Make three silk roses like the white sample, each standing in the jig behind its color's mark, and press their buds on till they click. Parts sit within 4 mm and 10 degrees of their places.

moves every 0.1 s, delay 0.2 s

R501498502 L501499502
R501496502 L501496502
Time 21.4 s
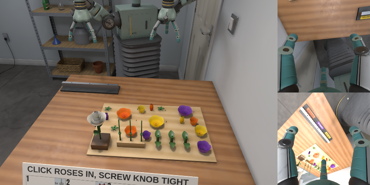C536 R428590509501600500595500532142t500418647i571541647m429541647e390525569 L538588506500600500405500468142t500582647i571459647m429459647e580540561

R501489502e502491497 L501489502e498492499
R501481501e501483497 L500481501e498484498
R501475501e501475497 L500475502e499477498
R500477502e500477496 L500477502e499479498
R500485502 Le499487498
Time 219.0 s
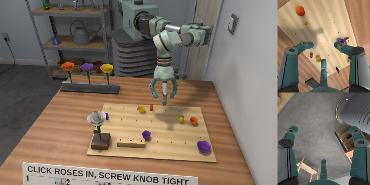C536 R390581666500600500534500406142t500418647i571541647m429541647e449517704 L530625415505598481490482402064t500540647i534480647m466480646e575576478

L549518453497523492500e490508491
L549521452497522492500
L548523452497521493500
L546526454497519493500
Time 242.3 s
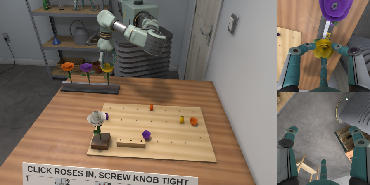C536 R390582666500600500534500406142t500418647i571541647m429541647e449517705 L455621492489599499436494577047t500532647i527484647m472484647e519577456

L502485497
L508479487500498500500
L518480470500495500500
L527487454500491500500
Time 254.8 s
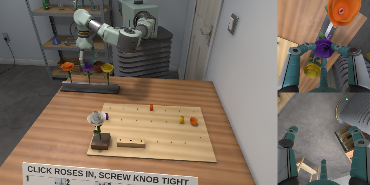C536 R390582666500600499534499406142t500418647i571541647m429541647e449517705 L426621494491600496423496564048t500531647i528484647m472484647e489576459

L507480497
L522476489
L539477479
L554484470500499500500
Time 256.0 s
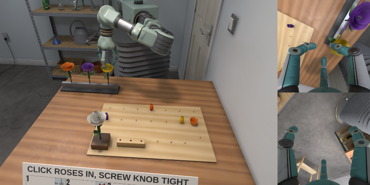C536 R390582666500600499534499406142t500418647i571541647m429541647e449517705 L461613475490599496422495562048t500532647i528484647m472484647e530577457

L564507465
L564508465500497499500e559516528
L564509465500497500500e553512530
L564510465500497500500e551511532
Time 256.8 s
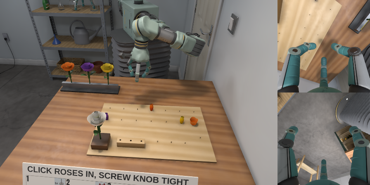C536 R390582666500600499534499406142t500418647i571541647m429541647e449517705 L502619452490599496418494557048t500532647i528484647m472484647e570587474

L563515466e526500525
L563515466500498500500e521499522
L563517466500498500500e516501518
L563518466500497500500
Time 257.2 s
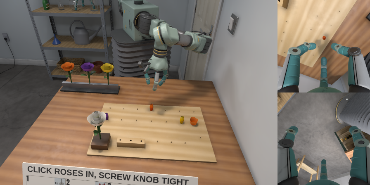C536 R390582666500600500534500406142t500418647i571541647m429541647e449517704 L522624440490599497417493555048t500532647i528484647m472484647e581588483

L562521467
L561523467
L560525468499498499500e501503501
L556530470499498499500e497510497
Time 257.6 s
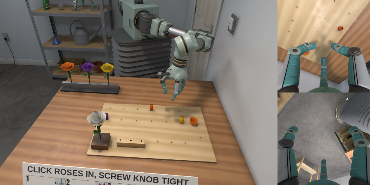C536 R390581666500600500534500406142t500418647i571541647m429541647e449516705 L542630429489599497415492553048t500532647i528484647m472484647e585588488

L550533473
L537532480
L524528488500499500500
L512518495
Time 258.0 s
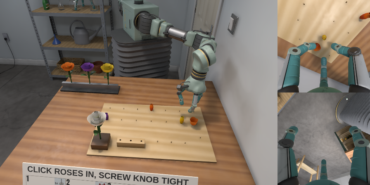C536 R390582666500600500534500406142t500418647i571541647m429541647e449517704 L561639419490599497414493551048t500532647i528484647m472484647e585590488

hold
hold
hold
hold
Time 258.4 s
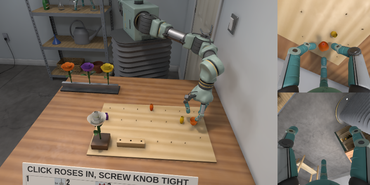C536 R390581666500600500534500406142t500418647i571541647m429541647e449517704 L567647416490599498414492550048t500532647i528484647m472484647e583593487

hold
hold
L500498501
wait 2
L500505502
L501512503
L501519503
L501522502
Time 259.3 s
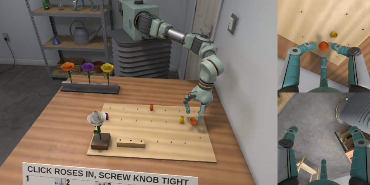C536 R390581666500600500534500406142t500418647i571541647m429541647e449517704 L567647416490599497414493550048t500532647i528484647m472484647e583593487

L501520501e498514501
L501516501e498513501
L501509501
hold
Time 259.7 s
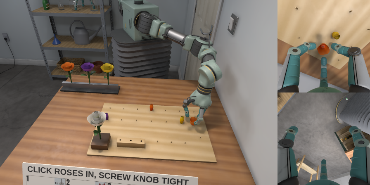C536 R390581666500600500534500406142t500418647i571541647m429541647e449517704 L567654416490599497414493550048t500532647i528484647m472484647e583596487

hold
hold
Lt500496500i496502500m504502500
Lt500495500i495503500
Lt500495500m505502500
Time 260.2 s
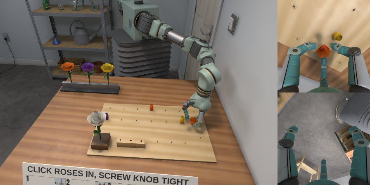C536 R390581666500600500534500406142t500418647i571541647m429541647e449517704 L567657416490599497414493550048t500532647i528484647m472484647e583599487

Lt500495500i495503500m505502500
Lt500495500i495503500m504502500
Lt500495500i495503500m504503500
Lt500499500i499501500m501501500
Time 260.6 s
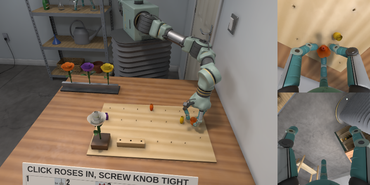C536 R390581666500600500534500406142t500418647i571541647m429541647e449517704 L567657416490599497414493550037t500526647i523487647m477486647e583599487

Lt500497499i495503498m505503498
L500497501t500497498i495503497
L500489501
L498478502
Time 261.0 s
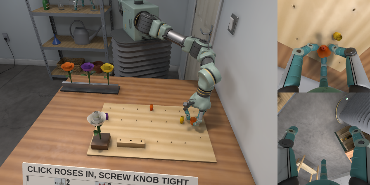C536 R390581666500600500534500406142t500418647i571541647m429541647e449517704 L567657416490599497414493550033t500524647i521488647m478487647e583599487

L490463507
L479454512i496502499e507479505
L466451519e507483506
L456454524
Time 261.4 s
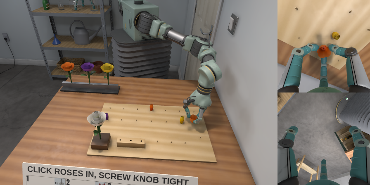C536 R390581666500600500534500406142t500418647i571541647m429541647e449517704 L566652416490599497414493550032t500524646i521488646m479488647e584596487

L449459527
L446464529500500500500
L443469530e496494495
L442472531e492496490
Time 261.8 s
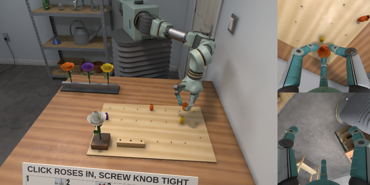C536 R390582666500600500534500406142t500418647i571541647m429541647e449517704 L554637423490599497414493550032t500524646i521488647m479488647e585590489

L441475531e487498485
L440477532e482499481
L440479532
L439480532
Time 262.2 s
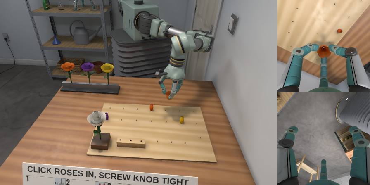C536 R390582666500600500534500406142t500418647i571541647m429541647e449517704 L535628432490599496414493550032t500524646i521488647m479488647e584588486

L439482532
L439483533e466498471
L439483533e460498469
L439485533e457497469
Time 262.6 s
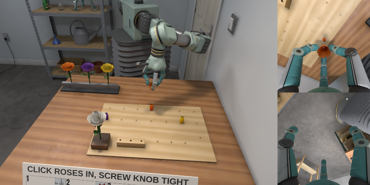C536 R390581666500600500534500406142t500418647i571541647m429541647e449516705 L518623440490599496414493550032t500524646i521488647m479488647e576587479

L438485532e453494469
L438486533e448490470
L438487533
L438487533
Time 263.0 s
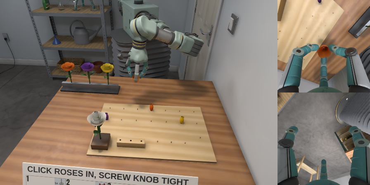C536 R390581666500600500534500406142t500418647i571541647m429541647e449516705 L495617452490599497414493550032t500524646i521488647m479488647e564586469

L438488533
L438489533
L438490533
L438491533
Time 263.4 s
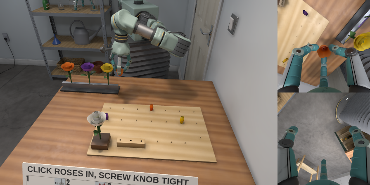C536 R390581666500600500534500406142t500418647i571541647m429541647e449517705 L475614462490599497414493550032t500524646i521488647m479488647e545582460

L438491533
L438492533
L437493533e429485502
L437494533i496503498
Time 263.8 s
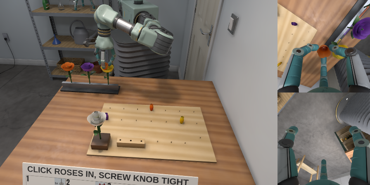C536 R390582666500600500534500406142t500418647i571541647m429541647e449517705 L454611472490599497414493550032t500524646i521488647m479488647e524576456

L437495533
L438495533
L438497533
L438498532
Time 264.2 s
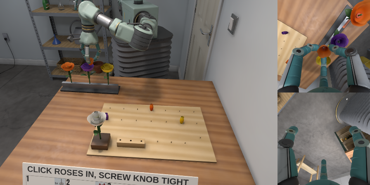C536 R390582666500600500534500406142t500418647i571541647m429541647e449516705 L434609482490599497414493550032t500524646i521488646m479488647e501571457

L440501532
L444504529
L455507524
L468509517
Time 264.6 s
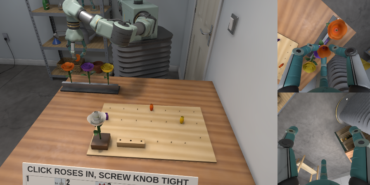C536 R390582666500600500534500406142t500418647i571541647m429541647e449517705 L413609492491600497414493550032t500524646i521488646m479488647e480569464

L483507509
hold
hold
hold
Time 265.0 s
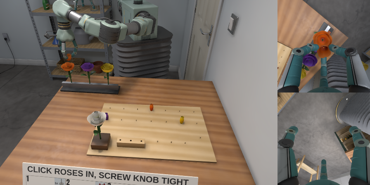C536 R390582666500600499534499406142t500418647i571541647m429541647e450517705 L401611499490599497414493550032t500524646i521488646m479488647e467570470

hold
hold
hold
hold
L502500499
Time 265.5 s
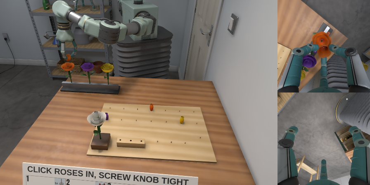C536 R390582666500600499534499406142t500418647i571541647m429541647e450517705 L400612499490599497414493550032t500524646i521488646m479488647e467570470

hold
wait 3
L498504495
L495509491
L495513490
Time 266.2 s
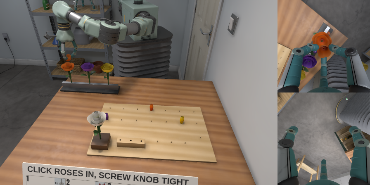C536 R390582666500600499534499406142t500418647i571541647m429541647e450517705 L400612499490599497414493550032t500524646i521488646m479488647e467570470

L497514493
L500513497
L501512499
L500510502
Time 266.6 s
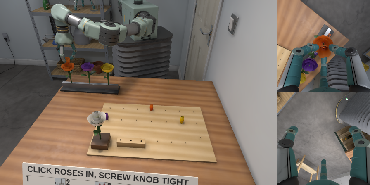C536 R390582666500600499534499406142t500418647i571541647m429541647e450517705 L398616496490599497414493550032t500524646i521488646m479488647e467572470

L498508504
L497505504
hold
L500500501
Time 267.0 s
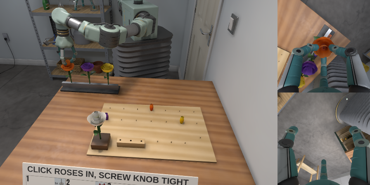C536 R390582666500600499534499406142t500418647i571541647m429541647e450517705 L398620497490599497414493550032t500524646i521488646m479488647e467575469

hold
hold
Lt500499500i498501500m502502499
Lt500500499i499500500m501500500
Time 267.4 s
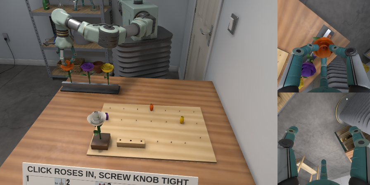C536 R390582666500600499534499406142t500418647i571541647m429541647e450517705 L397621497490599497414493550032t500524646i521488646m479488647e466575470

Lt500502500i501499500m499499500
Lt500503500i502499500m497498500
Lt500504500i504498500m496498500
Lt500505500i506497500m495497500
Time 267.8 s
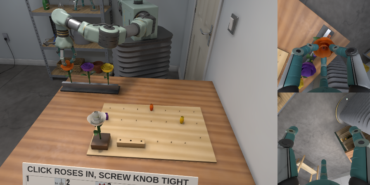C536 R390582666500600499534499406142t500418647i571541647m429541647e450517705 L397621497490599497414493550035t500525646i522488647m478487647e466575470

Lt500504500
Lt500503500
Li501499500
hold
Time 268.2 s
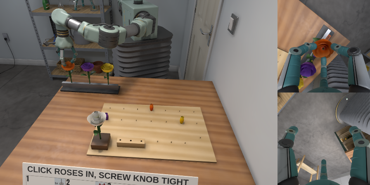C536 R390582666500600499534499406142t500418647i571541647m429541647e450517705 L397621497490599497414493550046t500531646i527485647m473484647e466575470

L502494499
L503486498
L511481489
L523482475500500499500
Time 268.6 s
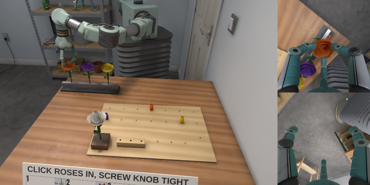C536 R390582666500600499534499406142t500418647i571541647m429541647e450517705 L397620497490599497414493550047t500532646i527484647m473484647e466575470

L535489461
L543497452501500498500
L546503448
L546507447501500498500
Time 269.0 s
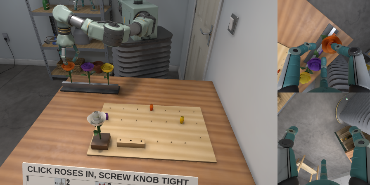C536 R390582666500600499534499406142t500418647i571541647m429541647e450517705 L404615489491600497414494550047t500532646i527484647m473484647e472572467

L546509447
L546511448500500497500
L546512448500500497500
L546514449501500497500
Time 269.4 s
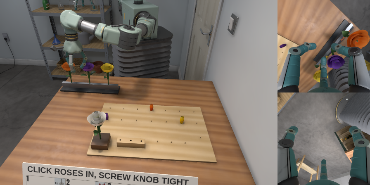C536 R390582666500600499534499406142t500418647i571541647m429541647e449517705 L419618472492600498414494550047t500532646i527484647m473484647e489573460

L545515449501500498500
L545517449501500498500
L544519450500500498500
L544520450500500497500
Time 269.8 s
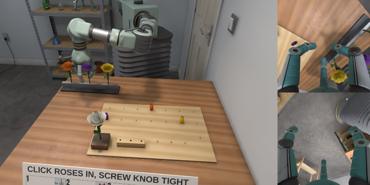C536 R390582666500600499534499406142t500418647i571541647m429541647e449517705 L433623456495600499414496550047t500532646i527484647m473484647e504575456

L544523451
L543525452500500498500
L541529454500500498500
L537533458
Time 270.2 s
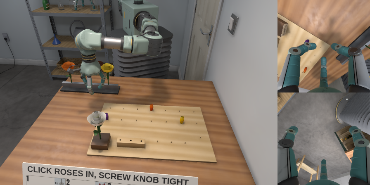C536 R390582666500600499534499406142t500418647i571541647m429541647e449517705 L447630440498600500414498550047t500532646i527484647m473484647e516578455

L530533467500500498500
L521530478
L512522488
hold
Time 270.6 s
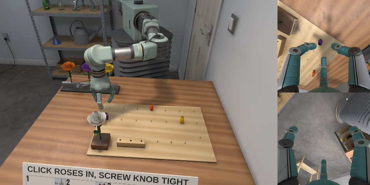C536 R390581666500600500534500406142t500418647i571541647m429541647e449517705 L459641427500600500414500550047t500532646i527484647m473484647e523582456

hold
hold
hold
hold
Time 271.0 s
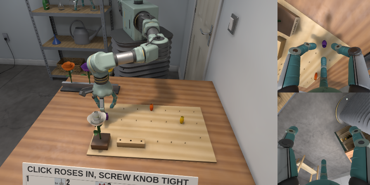C536 R390581666500600500534500406142t500418647i571541647m429541647e449517705 L461645424500600500414500550047t500532646i527484647m473484647e524583456

hold
L500498502
hold
hold
L500498502
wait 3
L500504501t500496501i495503500m505503500
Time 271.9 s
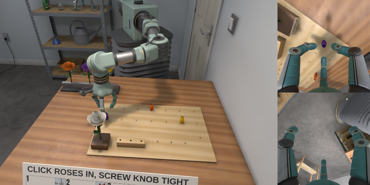C536 R390581666500600500534500406142t500418647i571541647m429541647e449517705 L461645425500600500414500550047t500532646i527484647m473484647e524583456

L500511501
L501518501t500495500
L501520501t500494500i495502500m504503500
L501518502t500495498i495503498m505503498
L501514502t500497500i498501500m502501500
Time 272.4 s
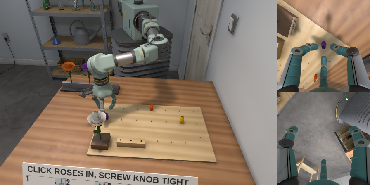C536 R390581666500600500534500406142t500418647i571541647m429541647e449517705 L461648425500600500414500550038t500528647i523487647m477487647e524584456

L501508501t500497499i496502499m504502499
Lt500501501i501500501m499499501
Lt500500501m500500501
Lt500501500
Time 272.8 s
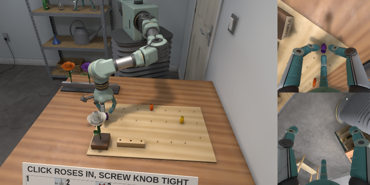C536 R390581666500600500534500406142t500418647i571541647m429541647e449517705 L461654425500600500414500550029t500523646i519489646m480489646e523585456

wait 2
Lt500495500i495502500m505503499
Lt500496501
Lt500496501i495503500m505503500
Lt500495500i495503500m504502500
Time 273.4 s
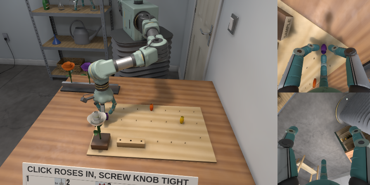C536 R390581666500600500534500406142t500418647i571541647m429541647e449517705 L461654425500600500414500550026t500521646i518489647m482490647e523585456

Lt500494500i495503500m504502500
Lt500494500i495503500m505503500
Lt500494500i495503500
Lt500496498i495503497m505503497
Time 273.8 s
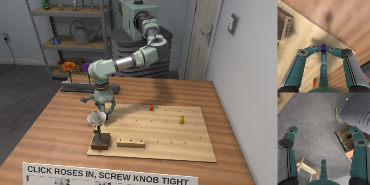C536 R390581666500600500534500406142t500418647i571541647m429541647e449517705 L461654425500600500414500550014t500515647i513492647m487492647e523585456

Lt500490494i487508492m512507492
Lt500485491i480512486m519511487
L500494501t500484491i479512486m519512487
L500484502i480511486
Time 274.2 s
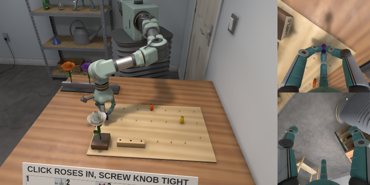C536 R390582666500600500534500406142t500418647i571541647m429541647e449517705 L461654425500600500414500550011t500513647i512494647m489493646e523585456

L499469506
L496455512500501500500
L493447523500502500500
L488445534500503500500
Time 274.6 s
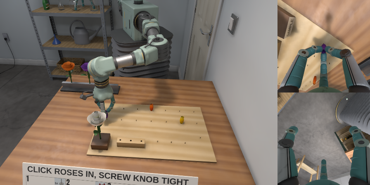C536 R390581666500600500534500406142t500418647i571541647m429541647e449517705 L460649425500600500414500550009t500513646i511494646m489493646e524584456

L485448544500503500500
L482452550500504500500
L480457554500504500500
L480461557500504500500
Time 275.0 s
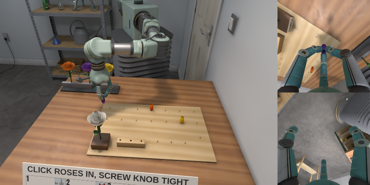C536 R390581666500600500534500406142t500418647i571541647m429541647e449516705 L456632436500600500415500553009t500513646i511494646m489493646e524581456

L479465559500504500500
L479468560501505499500
L478470561501505499500
L478472562501505499500
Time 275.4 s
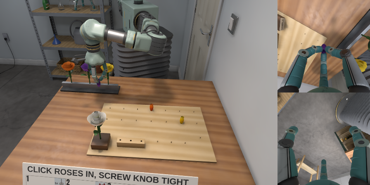C536 R390582666500600500534500406142t500418647i571541647m429541647e449516705 L450620453499600499418500557009t500513646i511494646m489493646e520577456

L478474563501504500500
L478476564500504500500
L478479563500504500500
L479482561
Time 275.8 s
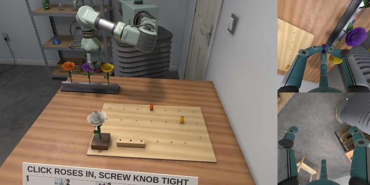C536 R390582666500600500534500406142t500418647i571541647m429541647e449516705 L442611473500600500421500561009t500513646i511494646m489493646e509573456

L481488554501503500500
L486493543
L491498528
L496499515i480510487
